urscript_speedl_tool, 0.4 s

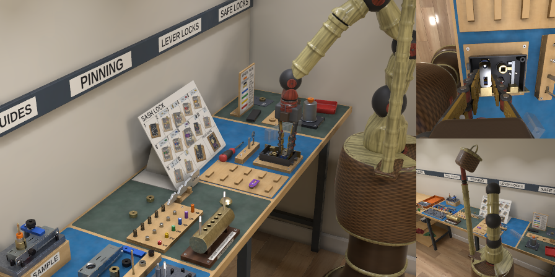R 301 1069 2162, -1 100 -1, -89 -1 46, 23. Base. Camera 1137, 0 43 90, 100 0 0

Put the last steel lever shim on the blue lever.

speedl(in_tool([0.000, 0.000, 0.029, 0.00, 0.00, 0.00]), a=5)
rq_move(225)
set_base([0.000, 0.000, 0.000])
